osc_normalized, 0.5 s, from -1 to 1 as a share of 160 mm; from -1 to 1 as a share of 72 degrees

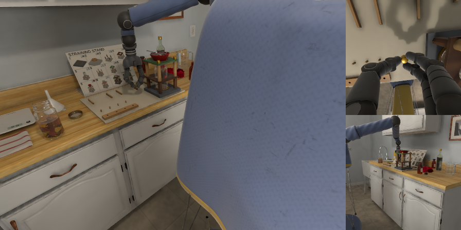R 835 -128 1013, 2 -3 -100, -20 -98 3, 5, tips 0 -16 176, 15 15 178, -15 9 178. Base. Camera -110 419 1426, 64 -57 -52, -68 -73 -2

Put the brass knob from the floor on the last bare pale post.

[0.036, -0.070, 0.729, 0.006, 0.009, -0.644, 1.00, 0.000, 0.000, 0.000, 0.000, 0.000, 0.000, 0.000, 0.000, 0.000, 0.000, 0.000, 0.000]
